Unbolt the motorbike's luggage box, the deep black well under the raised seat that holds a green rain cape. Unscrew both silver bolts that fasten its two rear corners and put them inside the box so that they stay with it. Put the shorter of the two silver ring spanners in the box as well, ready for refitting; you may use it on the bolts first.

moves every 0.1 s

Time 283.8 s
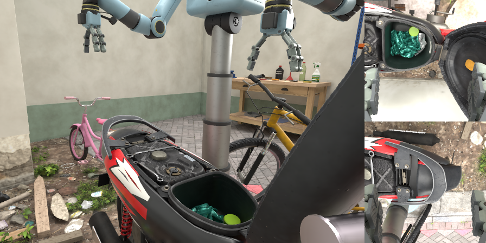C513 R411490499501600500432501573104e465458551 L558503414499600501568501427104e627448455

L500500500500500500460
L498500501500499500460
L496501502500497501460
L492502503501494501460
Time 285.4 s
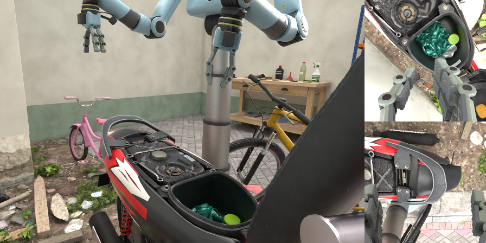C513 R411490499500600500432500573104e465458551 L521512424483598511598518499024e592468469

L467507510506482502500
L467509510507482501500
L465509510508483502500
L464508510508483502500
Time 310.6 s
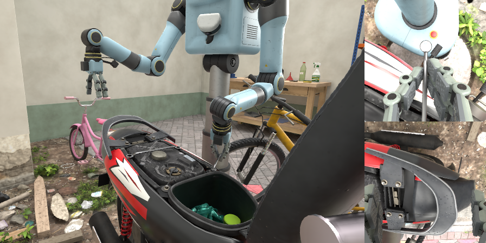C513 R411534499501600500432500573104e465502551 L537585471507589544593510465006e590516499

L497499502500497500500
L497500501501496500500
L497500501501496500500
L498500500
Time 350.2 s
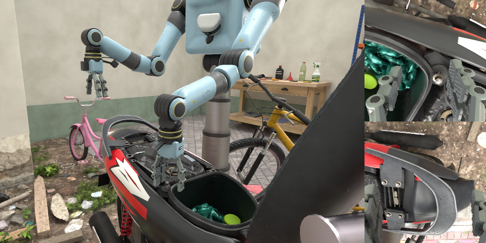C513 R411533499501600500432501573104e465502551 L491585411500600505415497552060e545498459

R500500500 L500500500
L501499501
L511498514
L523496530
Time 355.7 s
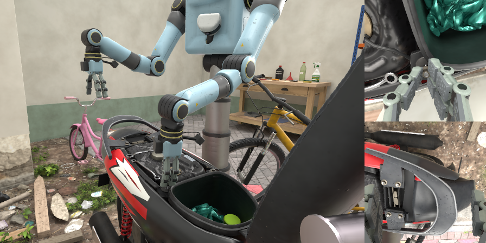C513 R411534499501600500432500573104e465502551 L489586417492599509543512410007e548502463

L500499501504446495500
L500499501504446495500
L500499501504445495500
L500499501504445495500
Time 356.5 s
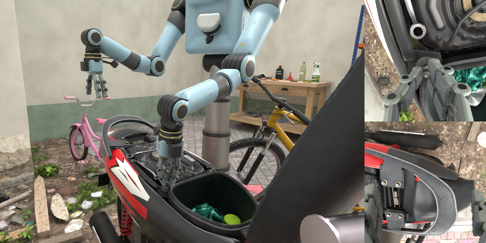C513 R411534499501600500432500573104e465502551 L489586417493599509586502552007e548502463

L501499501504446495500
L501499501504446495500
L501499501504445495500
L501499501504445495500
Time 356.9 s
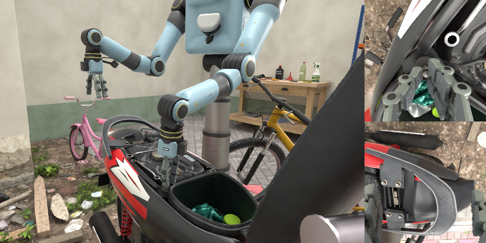C513 R411534499501600500432500573104e465502551 L489586416493599510530493595007e548502462

L501500501504446495500
L501500501504446495500
L501499501504449495500
L501498501502468497500
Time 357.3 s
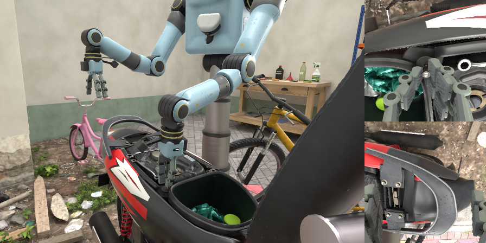C513 R411534499501600500432500573104e465502551 L489585416492599510447488584007e548502462

L500496501
L500497501
L500499500500500500500
hold
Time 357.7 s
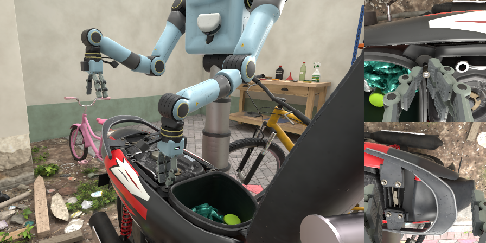C513 R411534500501600500432500573104e465502551 L489585417492599510443488581007e549502463

hold
L501497500
L502495500
L508493500499501501500
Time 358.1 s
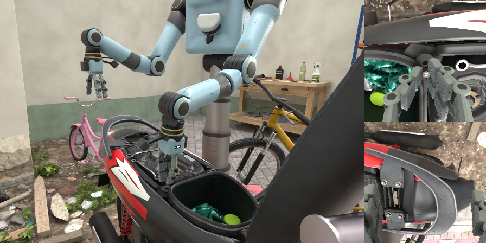C513 R411534499501600500432501573104e465502551 L490583417492599509444488582007e549503463

L514493501499502501500
L524495502498503502500
L532497503497505503500
R501499500 L538500504497506504500
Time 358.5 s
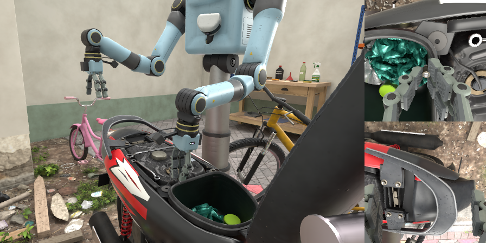C513 R411534499501600500432501573104e465502551 L501581418489599506449489585007e561509469

L540501504497505504500
L540501504496505505500
L540501504496506505500
L538501504497506504500
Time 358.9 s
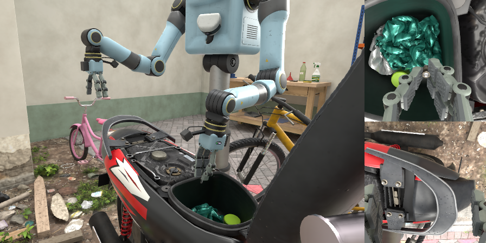C513 R411534499501600500432501573104e465502551 L519582419482598501457491590007e582513474

L534500503497505503500
L525500502498504502500
L516500501499502502500
L508500501499501501500
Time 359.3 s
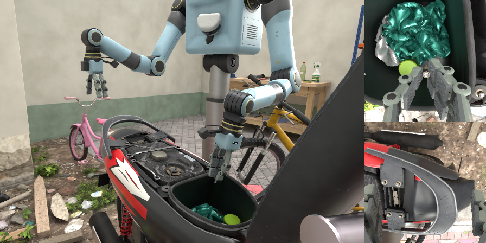C513 R411534499501600500432501573104e465502551 L528582420478598499461492592007e596513476

hold
hold
hold
L499506500
L497515500
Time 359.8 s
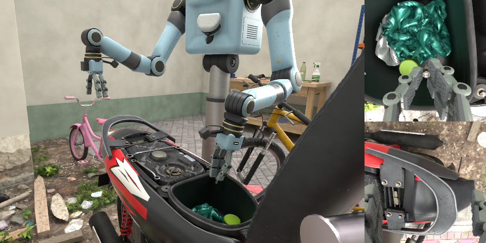C513 R411533499501600500432500573104e465502551 L528583420479598499461492592007e596513476

L495526500
L493534499
L491540499
L491543500
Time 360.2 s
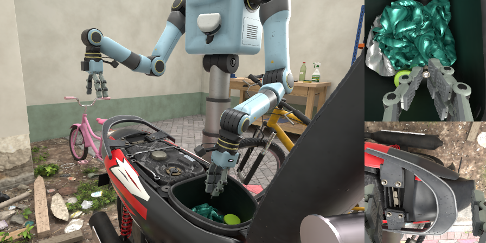C513 R411533499500600500432500573104e465502551 L525597420479598500461492592007e587514475

L491540501
L493535500
L495527500
L496520500
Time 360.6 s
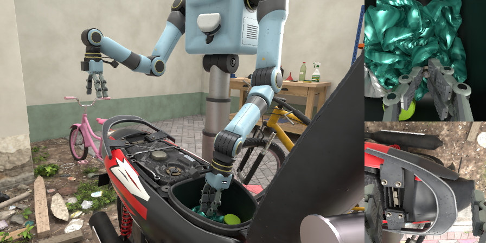C513 R411534499500600500432500573104e465502551 L522613420479598499461492592007e576512471

L497513500
L499507500
L500503500
hold
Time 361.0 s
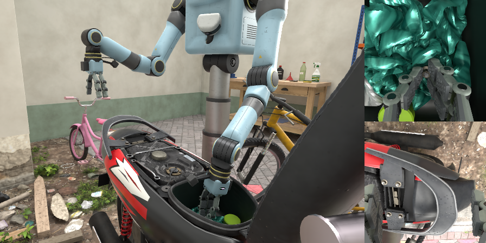C513 R411534499501600500432500573104e465502551 L521617420479598499461492592007e572511469

hold
hold
L500500500500500500517
hold
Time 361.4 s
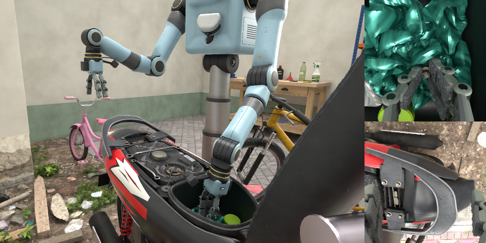C513 R411534499501600500432501573104e465502551 L521617420479598499461492592010e572511469

L500499500
hold
hold
hold
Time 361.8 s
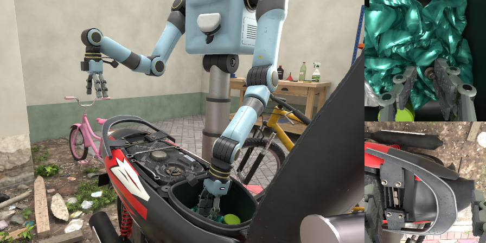C513 R411534499501600500432500573104e465502551 L521617420479598499461492592024e572511469

hold
hold
L502493500500500500536
L504483500
L506471501
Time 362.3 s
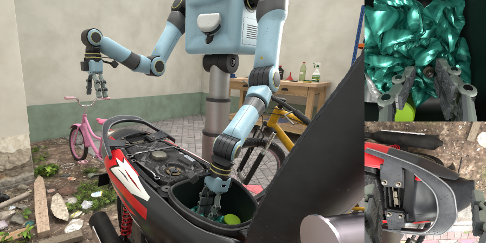C513 R411534499501600500432501573104e465502551 L521615420479598499461492592027e575512471

L508462501
L510456501
L510453502
L509456507501501499500
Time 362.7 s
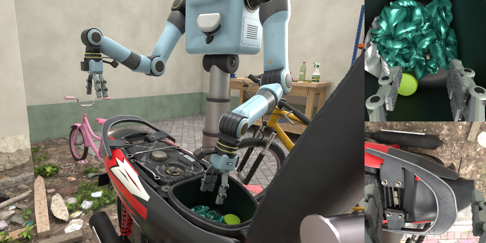C513 R411534499501600500432501573104e465502551 L525598420479598499461493592060e589514476

L508463514501503497500
L504473527500507494500
L501482538500509492500
L499489542500510492500
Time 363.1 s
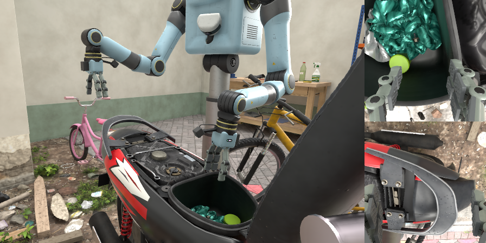C513 R411534499501600500432500573104e465502551 L528582431486599500469496595060e593515485

L499495539500510493500
L499504528501507494500
L499510517501504496500
L499511508
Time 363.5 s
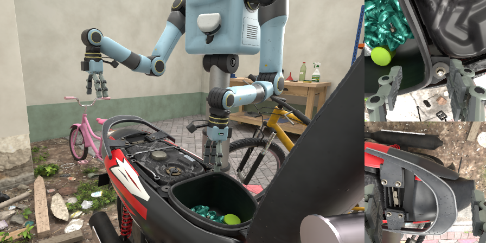C513 R411534499501600500432500573104e465502551 L527583443494600501479498598060e588516496

L500509503
L500504501
hold
hold
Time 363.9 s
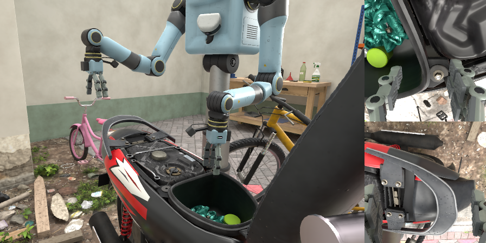C513 R411534499501600500432501573104e465502551 L527586444494600501479498598060e588516497

hold
L521505505
L538509508
L530509503
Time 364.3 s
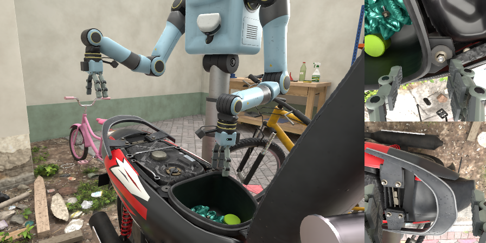C513 R411533499501600500432501573104e465502551 L537588446494600501479498598060e596515498

L509505496
L491502491
L480501488
L473499489
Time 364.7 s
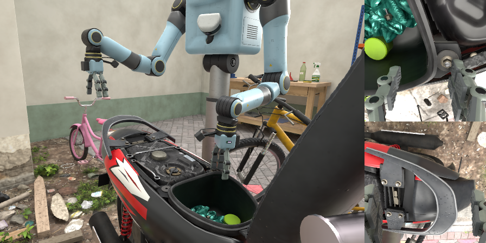C513 R411533500500600500432501573104e465502551 L533589443494600502480497598064e594515495

L470497490
L480496498
L494495507
L521497511
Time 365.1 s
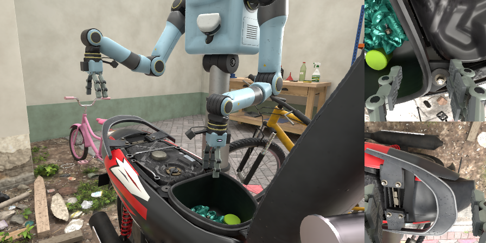C513 R411534499501600500432500573104e465502551 L527588443494600502480497598060e587516496

L539501510
L529504503
L509504496
L491502491
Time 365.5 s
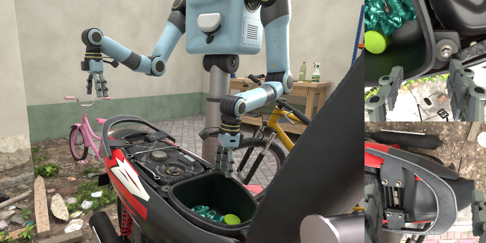C513 R411533499501600500432500573104e465502551 L538589444494600501479498598059e598515497

L480501488
L473499489
L470497490
L480496498
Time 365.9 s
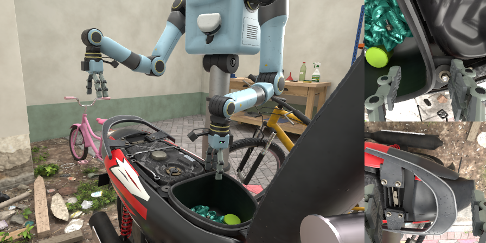C513 R411533500500600500432500573104e465502551 L529589442495600503480496598063e588516494

L494495507
L521498512
L538501510
L529503502
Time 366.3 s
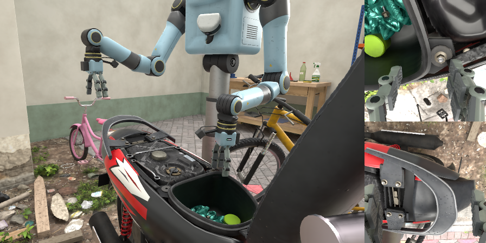C513 R411533499501600500432501573104e465502551 L537588446494600501479498598060e596515498

L509504495
L491502491
L480500489
L472499489
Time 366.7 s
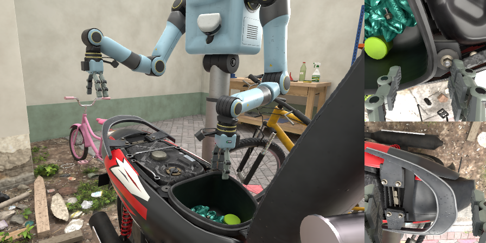C513 R411533500500600500432500573104e465502551 L535589443495600502480497598063e594515495

L469498490
L479496498
L492495506
L499496508
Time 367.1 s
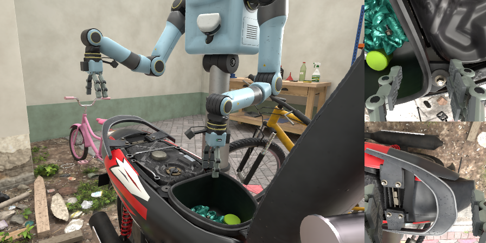C513 R411534499501600500432500573104e465502551 L526588443494600502480497598060e587516496

R501499501
hold
hold
L522501504
